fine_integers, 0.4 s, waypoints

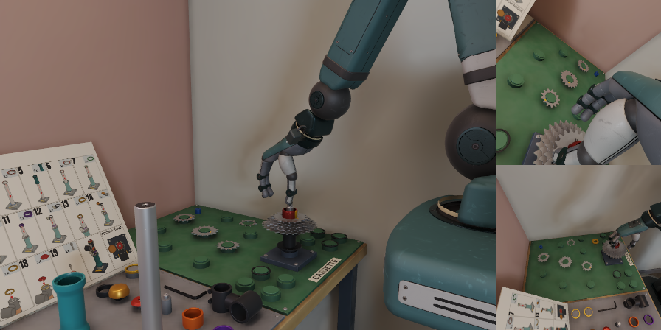R 448 -77 166, 2 0 -100, 97 -23 2, 51, tips 15 14 125, 21 79 126, 4 81 125. Base. Camera 4 632 405, 58 -79 -20, -81 -59 -1
44753,-7728,16593,24556,19333,225,5090,1521,1419,12454,2147,7937,12579,403,8081,12549,0,0,0

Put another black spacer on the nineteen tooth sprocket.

44911,-1245,11819,22925,21329,199,4077,1521,1759,12357,2146,7439,12485,405,7648,12451,2,0,2
